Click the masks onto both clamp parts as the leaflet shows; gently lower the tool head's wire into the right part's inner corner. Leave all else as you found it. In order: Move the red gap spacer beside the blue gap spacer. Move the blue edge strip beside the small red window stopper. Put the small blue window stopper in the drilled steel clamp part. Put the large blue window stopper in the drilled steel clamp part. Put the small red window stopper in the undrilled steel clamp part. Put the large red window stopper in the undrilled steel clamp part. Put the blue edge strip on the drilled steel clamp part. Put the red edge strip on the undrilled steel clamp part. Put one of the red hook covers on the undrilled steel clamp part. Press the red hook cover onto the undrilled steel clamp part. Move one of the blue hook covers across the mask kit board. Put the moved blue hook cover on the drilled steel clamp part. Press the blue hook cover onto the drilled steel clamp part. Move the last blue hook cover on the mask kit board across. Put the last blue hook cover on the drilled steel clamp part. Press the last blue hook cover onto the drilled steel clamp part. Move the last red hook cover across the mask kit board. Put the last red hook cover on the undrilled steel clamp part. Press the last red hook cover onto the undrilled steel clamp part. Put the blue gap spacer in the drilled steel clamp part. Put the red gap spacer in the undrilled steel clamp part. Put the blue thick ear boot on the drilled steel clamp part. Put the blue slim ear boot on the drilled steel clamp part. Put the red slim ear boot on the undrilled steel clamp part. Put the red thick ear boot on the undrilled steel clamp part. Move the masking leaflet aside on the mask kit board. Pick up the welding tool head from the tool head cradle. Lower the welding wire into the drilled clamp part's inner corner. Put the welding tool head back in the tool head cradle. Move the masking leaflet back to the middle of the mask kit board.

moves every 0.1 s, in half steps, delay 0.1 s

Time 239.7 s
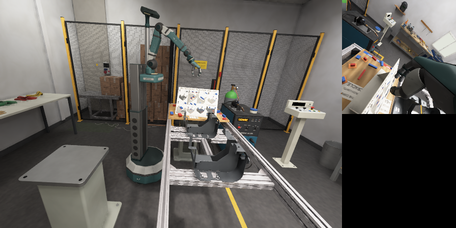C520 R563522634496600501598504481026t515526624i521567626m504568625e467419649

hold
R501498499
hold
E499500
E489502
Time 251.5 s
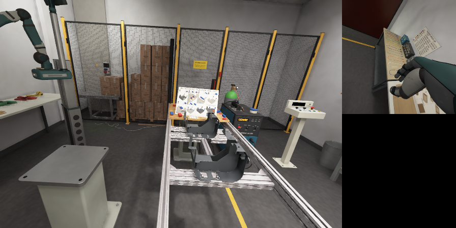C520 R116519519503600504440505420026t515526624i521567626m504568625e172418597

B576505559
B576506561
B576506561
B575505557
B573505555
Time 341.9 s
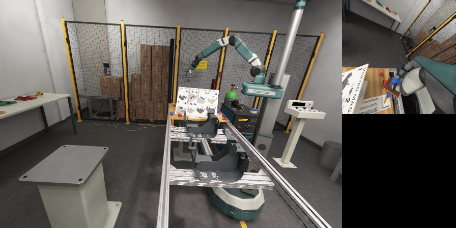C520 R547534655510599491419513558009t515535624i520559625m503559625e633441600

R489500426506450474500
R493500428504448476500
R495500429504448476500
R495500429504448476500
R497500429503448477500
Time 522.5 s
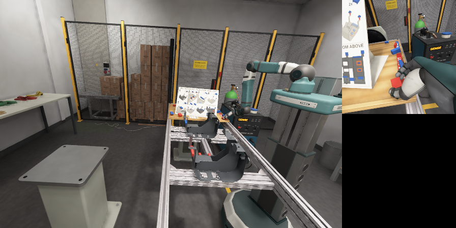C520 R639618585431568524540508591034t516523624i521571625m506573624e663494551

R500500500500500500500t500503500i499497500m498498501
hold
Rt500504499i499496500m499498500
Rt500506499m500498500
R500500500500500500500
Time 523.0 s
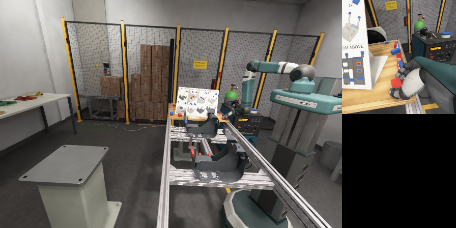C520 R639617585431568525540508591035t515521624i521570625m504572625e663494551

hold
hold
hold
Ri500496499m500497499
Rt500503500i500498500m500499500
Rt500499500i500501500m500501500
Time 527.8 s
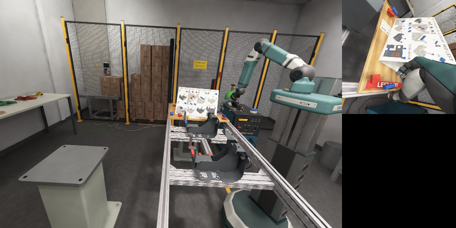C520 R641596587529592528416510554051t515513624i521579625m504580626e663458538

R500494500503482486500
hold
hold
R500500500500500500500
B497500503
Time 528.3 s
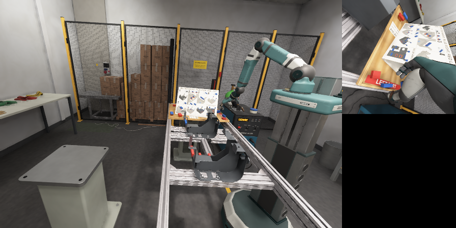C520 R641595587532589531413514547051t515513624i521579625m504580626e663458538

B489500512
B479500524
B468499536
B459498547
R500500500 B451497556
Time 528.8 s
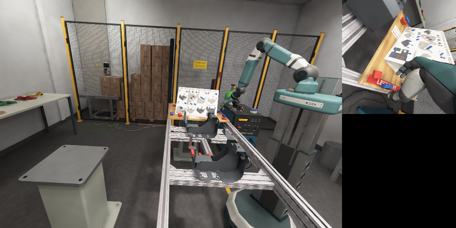C520 R642595586529589534409514540051t515513624i521579625m504580626e667458538

R500500498 B444497563
B438496568
B434496573
R500500500 B432495575
R498500500 B432495576
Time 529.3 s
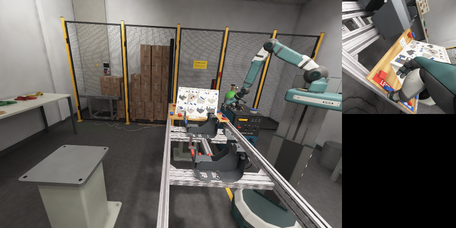C520 R646595580518589541402514513051t515513624i521579625m504580626e683458542

B434495573
B438496568
B443496562
B449497556
B457498546
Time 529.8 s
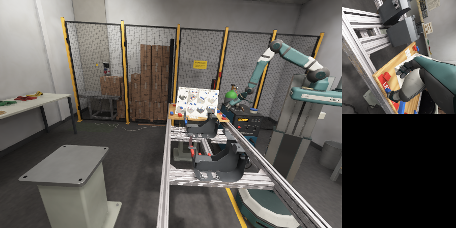C520 R650595577507590544402514488051t515513624i521579625m504580626e696457549

R498500499 B467498536
B477499526
B488499513
R498500499
hold
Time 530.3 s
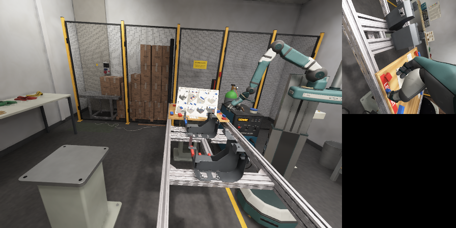C520 R652595578504590544403514480051t515513624i521579625m504580626e700457553

hold
R502500501
hold
hold
hold
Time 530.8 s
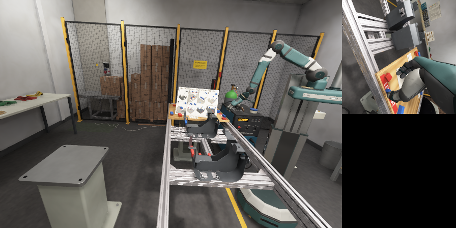C520 R652595577504589545403514480051t515513624i521579625m504580626e700457553

R489510507t500505500i500495500m500495500 B500500500
R476522513
R463532521i500496500
R453538523t500505499i500497499m500498499
R456538520t500499500i500499500
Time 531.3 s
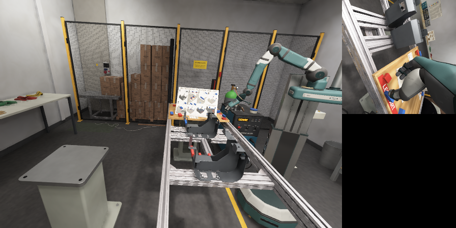C520 R645601581505589545403515480041t515519624i521574625m504575626e697465555

R464532517t500501500
R474522514t500499500i500501500
R482514508
R490506503
R498500499500500500500
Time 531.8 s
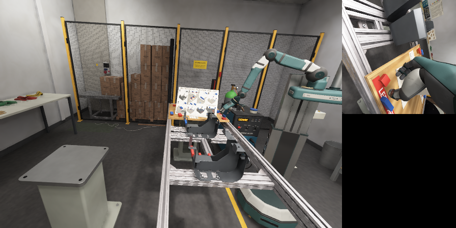C520 R638607585505589545403515480041t515519624i521574625m504575625e694472557

hold
R500500500
R500502500
R500510500
R500520500
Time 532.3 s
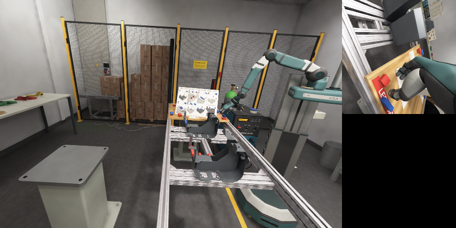C520 R638607585505589545403515480041t515519624i521575625m504575625e694473557

R500530500
R501538498
R499536497
R498528499
R500520500
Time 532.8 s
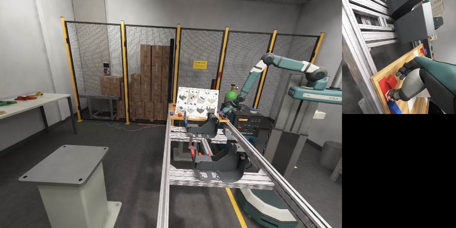C520 R638616585505589545403515480041t515519624i521575625m504575625e692481558

R503514499
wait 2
R500502500
Ri501501501
Rt500504501i501497501m500497501
Rt500505500i500499500m500499500
Rt501512498i500494498m500496499
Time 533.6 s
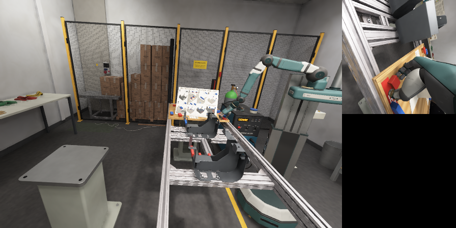C520 R638618584504589545403515480040t515519624i521573625m504574625e691482558

Rt501519495i500488497m501493498
Rt501516496i500489498
R499500502500504506500t499493501i500503501m500501501
R501502503498510512500t500491502i500503501
R502504501496514518500t500490502i500504501
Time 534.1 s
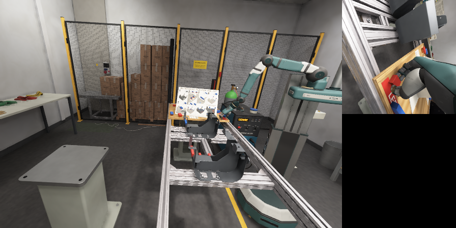C520 R638618585503590544402512482027t515527623i521569625m504570625e691483558

R502504501493518519500t500495501i500503501
R501502503487522512500t500499500
R501500504481524506500t500502500i500502501
R498498506478526503500
R498496506478526501500i501500500
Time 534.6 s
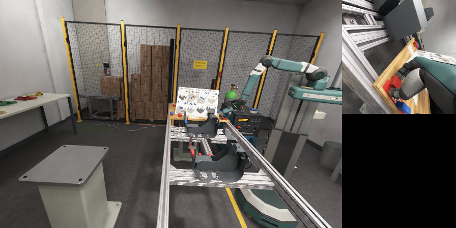C520 R638618585500593535400500499036t515521624i521572626m504571625e691484559

R498496506478526501500i500499500
R499498504480526503500i500498499
R501500504480528503500
R501500504482528504500
R501498504481528506500
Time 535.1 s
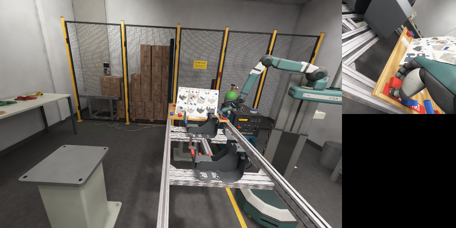C520 R638618585504599514404500526034t515522625i521571625m504571625e692483561

R501498504483528507500
R501498503482526508500
R501500503484526509500
R502500505482528508500
R503500503482528508500
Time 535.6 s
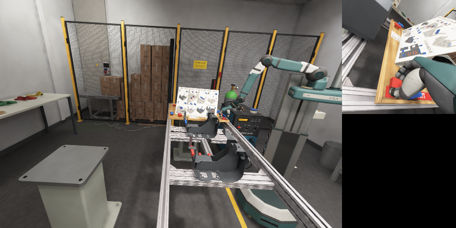C520 R638618585498600497413500550034t515522625i521571625m504571625e693483562

R501500503482528508500
R501502503482526508500
R503502503484526509500
R504500501484526509500
R504500501485524507500
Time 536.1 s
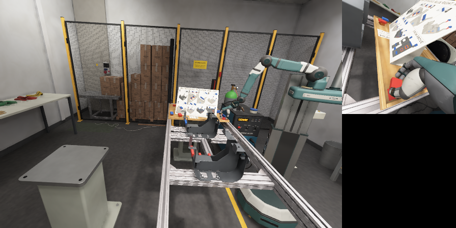C520 R638618585487598483429503570034t515522625i521571625m504571625e694483563

R502500501490518505500
R500500500500500500500
R500500500511482493500
R498500499516474491500
R499498497518472492500
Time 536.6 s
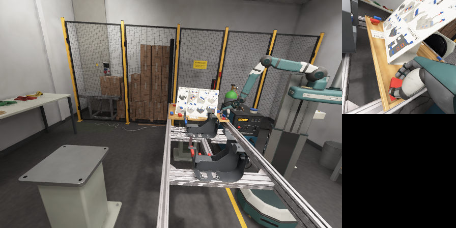C520 R638618585486597481431504573034t515522625i521571625m504571625e694483564

R497498497518472492500
R497498497518474492500
R499500497515474493500
R499500497515476493500
R499500497510484495500
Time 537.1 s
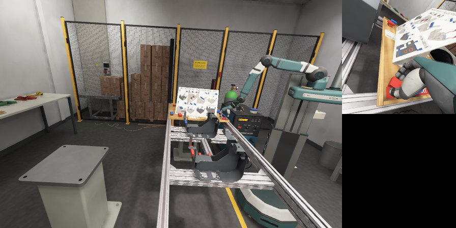C520 R638618585497600495414500552034t515522625i521571625m504571625e693483562

hold
hold
R500498500497504501500
R503498499495508502500
R503498499495508502500
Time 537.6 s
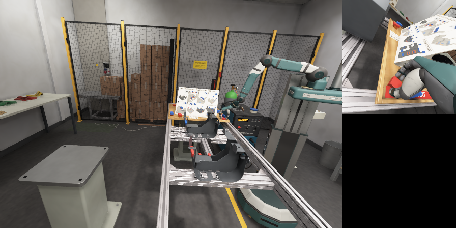C520 R638618585498600497413500549034t515522625i521571625m504571625e693483562

hold
hold
hold
Rt500506500i500496500m500495500
hold
Ri500496500m500495500
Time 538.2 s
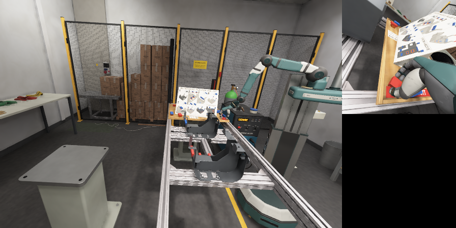C520 R638618585497600496414500551027t515526625i521568625m504568625e693483562

Rt500505500i500496500m500495500
Rt500502499i499500500m500499500
Rt500509498i500496499m500498499
Rt501516495i500492498m500496498
Rt502520493i500488496m500494497
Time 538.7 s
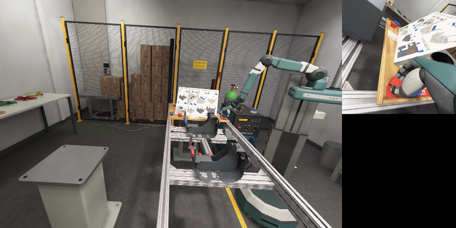C520 R638618585498600496414500551024t515528624i521567625m504567625e693483562

R502486501t502519494
R502462501i499487496m501492497
R499434497
R495410492
R482412472500494500500
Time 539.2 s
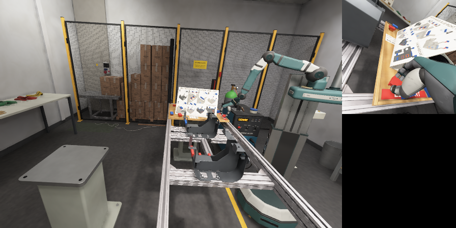C520 R638605584497600496414500551023t516529624i521567625m504567625e696471560

R463432442500488500500
R451456418498482499500
R443470409499480497500
R445474406500480500500
R448476403500480500500
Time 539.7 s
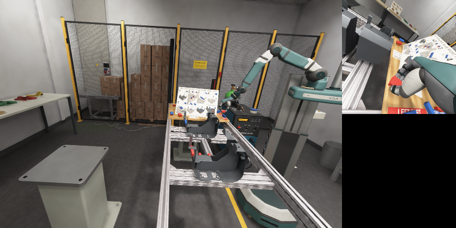C520 R626592565498600495407500537022t516529624i521567625m504567625e695463547

R453476400500480500500
R456476397500480500500
R459476396499480502500
R463478395499480502500
R467476392500480500500
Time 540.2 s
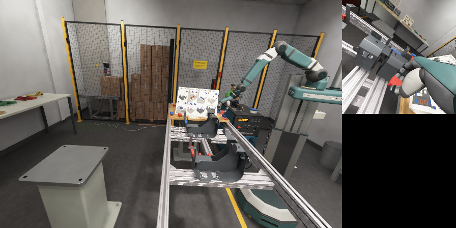C520 R614586538499600495402500519022t516529624i521567625m504567625e693461533

R474478391498482499500
R475478391498482499500
R480478391500482500500
R484476390499480502500
R489476390499482502500
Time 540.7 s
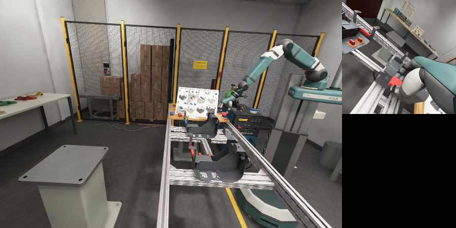C520 R608581513500600494400500503022t516529624i521567625m504567625e693460522

R493478389500482500500
R496478388500482500500
R502478388500482500500
R507478388500482500500
R510480389500482500500
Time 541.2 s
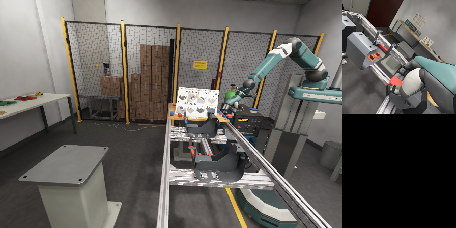C520 R607574481501600495401500484022t516529624i521567625m504567625e695460507

R512480390500482500500
R516478391498484499500
R520478390497484501500
R524478392499482502500
R529480391500482500500
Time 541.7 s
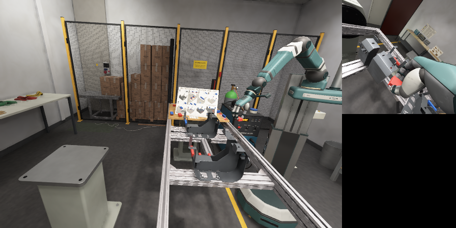C520 R611569452502600494405500468022t516529624i521567625m504567625e699460495

R532480393500482500500
R534480395500482500500
R533482403500484500500
R527484418498488499500t500518495i500488497m500493498
R519490443498492499500
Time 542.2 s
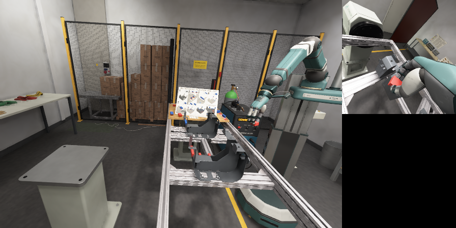C520 R618564428503600495411500455022t516529624i521567625m504567625e703461486

R510494474
R502498494
hold
hold
R501500498t502519494 B503500497
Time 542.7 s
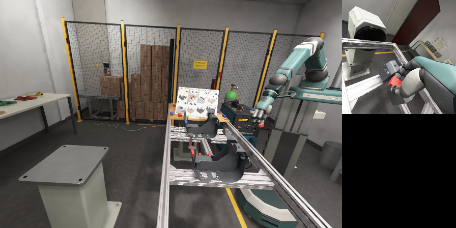C520 R620563423503600495412500453023t514529624i521566625m504567625e704462483

B510500491
B521500481
B533499471
R494504498 B544498461
B551498455
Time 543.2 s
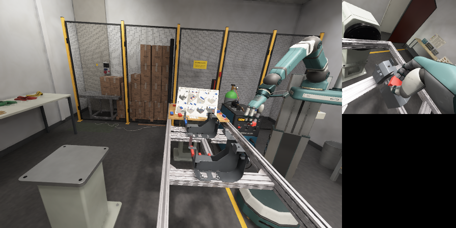C520 R608563425503600494409500459023t514529624i521566625m504567625e697462480

B558497450
R500500500500500500500 B563497445
R498500502 B566497442
B567496442
Rt503519494 B566496441
